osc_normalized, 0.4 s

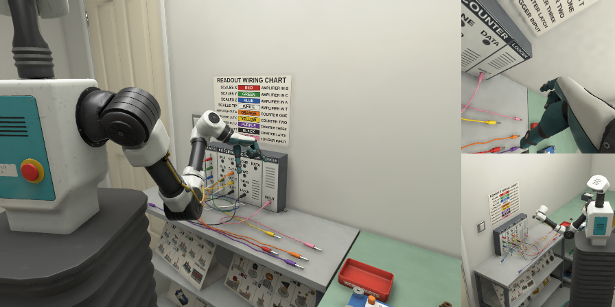R 450 -409 271, -21 -38 -90, 58 -79 20, 71, tips 15 -12 123, 15 105 124, 7 43 74, -10 41 66, -22 39 59. Base. Camera -527 -467 595, 95 14 -28, 14 -99 -2

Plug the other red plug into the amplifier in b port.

[-0.326, -0.120, -0.554, -0.095, 0.246, 0.260, 0.14, 0.002, 0.090, 0.006, 0.000, -0.114, 0.005, 0.000, 0.000, 0.000, 0.000, 0.000, 0.000, 0.000, 0.000, 0.000, 0.001, 0.002, 0.000]
